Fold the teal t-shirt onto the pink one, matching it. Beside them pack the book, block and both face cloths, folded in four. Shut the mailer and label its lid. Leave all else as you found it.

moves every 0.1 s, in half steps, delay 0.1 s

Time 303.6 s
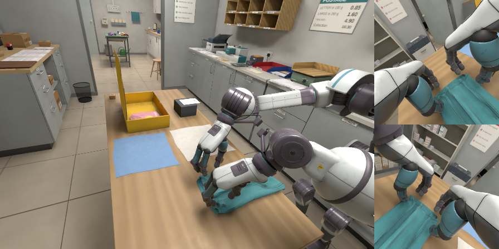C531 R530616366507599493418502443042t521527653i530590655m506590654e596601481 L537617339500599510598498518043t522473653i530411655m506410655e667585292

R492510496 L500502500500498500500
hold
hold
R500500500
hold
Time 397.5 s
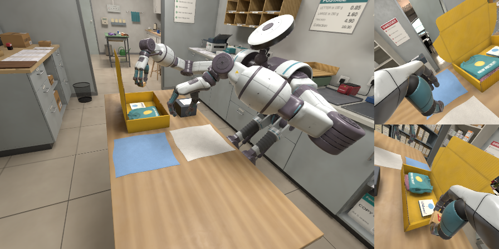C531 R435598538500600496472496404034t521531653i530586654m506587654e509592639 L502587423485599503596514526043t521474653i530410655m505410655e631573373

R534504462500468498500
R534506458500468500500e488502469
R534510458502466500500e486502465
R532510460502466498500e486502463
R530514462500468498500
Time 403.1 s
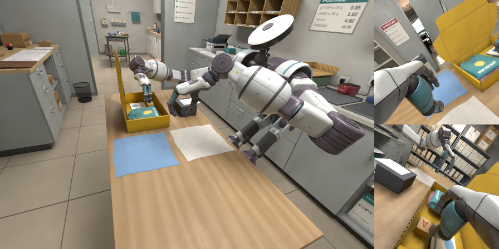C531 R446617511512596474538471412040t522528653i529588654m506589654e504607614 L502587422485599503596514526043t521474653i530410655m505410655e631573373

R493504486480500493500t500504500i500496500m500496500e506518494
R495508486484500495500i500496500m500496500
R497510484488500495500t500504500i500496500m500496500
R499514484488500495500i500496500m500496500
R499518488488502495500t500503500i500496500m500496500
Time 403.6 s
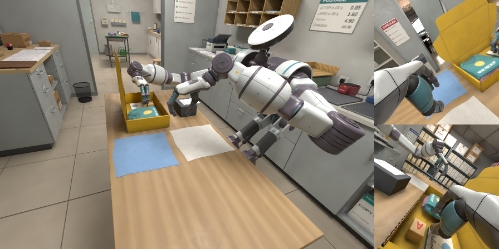C531 R444617506517590460536457417029t522533653i529582654m506583654e506612611 L502587423485599503596514526043t521474653i530410655m505410655e631573373

R501518490488502495500t500503500i500496500m500496500
R503514488490500495500t500504500i500496500m500496500
R505510486494500498500m500496500
R505508484t499502500
R505506486t500499500m500499500
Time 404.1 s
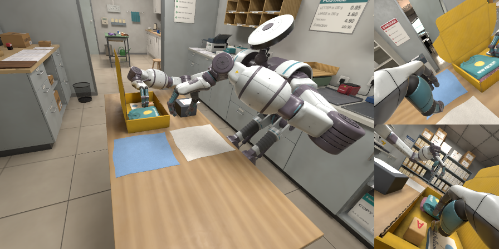C531 R444621502521585451533447422015t522540653i529575654m506576654e507617609 L502587423485599503596514526043t521474653i530410655m505410655e631573373

R505504488t500505499i500495499m500498500
R507502486t501513496i500490497m500496498
R505502486t502521493i500486495m500493497
R505504484t499496502i500505502m500502501
R503504484t500494502i500503501m500501501
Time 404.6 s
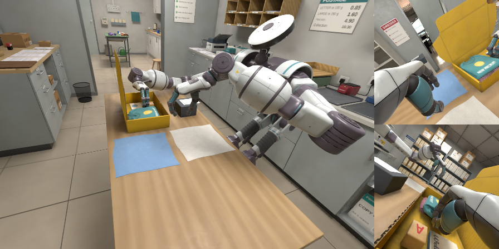C531 R446621499520585451533447422000t522551649i529566652m506570652e508618608 L502587423485599503596514526043t521474653i530410655m505410655e631573373

R503506488t499491503i500507502m500504502
hold
hold
hold
hold
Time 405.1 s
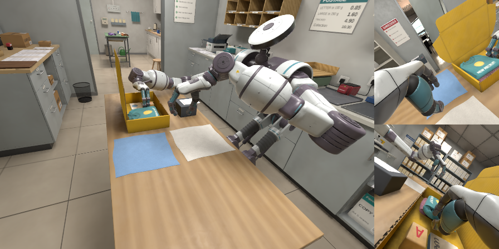C531 R447621498520585451533447422011t521542653i530574655m506574654e508618607 L502587423484599503596514526043t521474653i530410655m505410655e631573373

R494500504508500502500
R491494514518502507500
R496506498500500500500
hold
hold
hold
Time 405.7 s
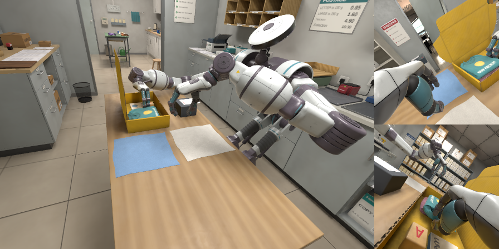C531 R447622498519586453534449421012t521542653i530574655m506574654e507618607 L502587422484599503596514526043t521474653i530410655m505410655e631573373

hold
R496504500
Re495488510
Re493478518
Re493474520
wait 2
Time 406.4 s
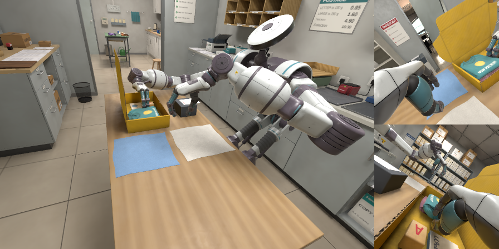C531 R446622498520586453533449421012t521542653i530574655m506574654e506614610 L501588422485599503596514526043t521474653i530410655m505410655e631573373

L500502500
hold
hold
hold
hold
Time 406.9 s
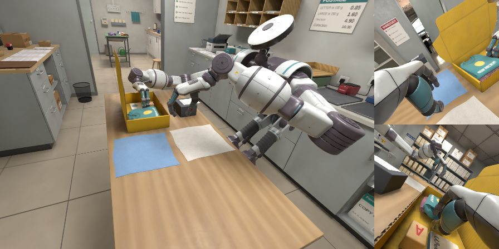C531 R446622498520586453533449421012t521542653i530574655m506574654e506614611 L501588423485599503596514526043t521474653i530410655m505410655e631573373

Re495484512
Re491464524
Re488456527
Re491456525
Re491456522
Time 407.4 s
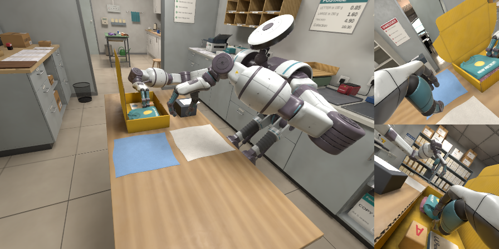C531 R446622498520586453534449421012t521542653i530574655m506574654e505608615 L502588423485599503596514526043t521474653i530410655m505410655e631573373

Re491454520
Re491454518
R500500500e491454516
Re491456512
Re493454512
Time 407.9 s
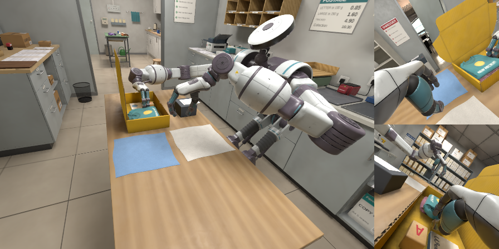C531 R446622498520586453533449421012t521542653i530574655m506574654e502595620 L502588423485599503596514526043t521474653i530410655m505410655e631573373

Re494460508
hold
hold
hold
R498494508508502502500t500498500i500502500m500502500
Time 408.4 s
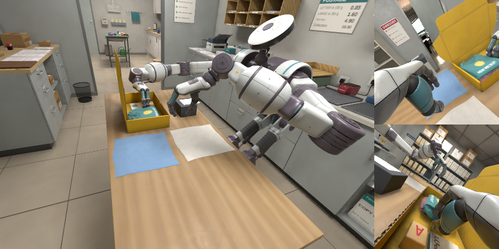C531 R446622498520586453534449421012t521542653i530574655m506574654e501588621 L502588423485599503596514526043t521474653i530410655m505410655e631573373

R495488516516504507500t500499500i501500500m500501500
R497480518520504507500
R499478516520504507500t500499500i500501500m500501500e497456510
R499476514518510507500e501452520
R499470514516518505500t500498500i500502500m500502500
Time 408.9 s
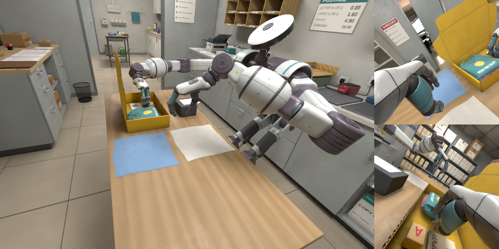C531 R445619502514592464533461414014t521541653i530575655m506575655e501580624 L502587423485599503596514526043t521474653i530410655m505410655e631573373

R501464516516520503500i500502500
R505458516516520503500t500498500m500502500
R507456512516520503500t500498500i500502500m500502500
R507456510516522505500
R510460509516520505500t501497500i500503500m500503500e511446523
